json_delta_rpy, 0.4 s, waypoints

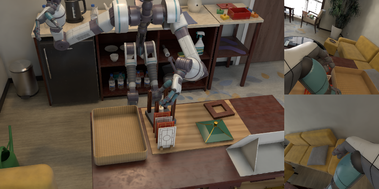R 394 -653 1257, 75 32 -58, 18 -94 -29, 119, tips 21 -14 152, 30 130 154, 6 130 155. L 862 -51 1029, 12 -76 -64, -99 -15 0, 60, tips 22 -14 154, 33 -96 155, 9 -93 155. Base. Camera 2075 -376 2015, -78 14 -61, 17 99 1

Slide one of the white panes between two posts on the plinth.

{"right": {"position": {"x": -0.2, "y": 0.0, "z": -0.3}, "rotation": {"roll": -0.1, "pitch": 0.2, "yaw": 0.0}, "thumb": {"thumb_x": -0.1, "thumb_y": 0.0, "thumb_z": 0.0}}, "left": {"position": {"x": 37.2, "y": 4.2, "z": -5.1}, "rotation": {"roll": 0.1, "pitch": -0.1, "yaw": -1.7}, "grip": 0.24, "thumb": {"thumb_x": 0.0, "thumb_y": -16.3, "thumb_z": 0.0}, "index": {"index_x": 0.0, "index_y": 17.3, "index_z": 0.0}, "middle": {"middle_x": 0.0, "middle_y": 17.8, "middle_z": 0.1}}, "base": {"forward": 0.7, "left": 0.4, "turn_left": 0.0}}
